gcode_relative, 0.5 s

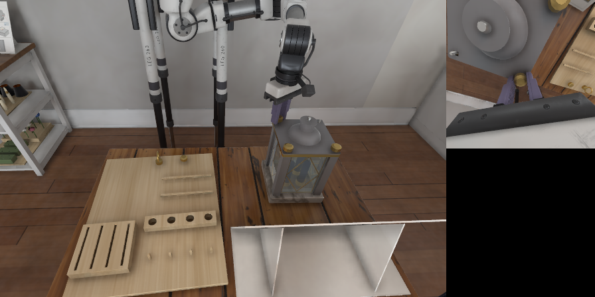R 589 291 227, -1 0 -100, 55 -84 0, 25. Base. Camera 1183 65 646, -74 8 -67, 8 100 3

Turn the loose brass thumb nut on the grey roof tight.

G91 G1 X-0.1 Y-0.9 Z-0.1 A-0.5 B0.1 C-63.1 S0.1
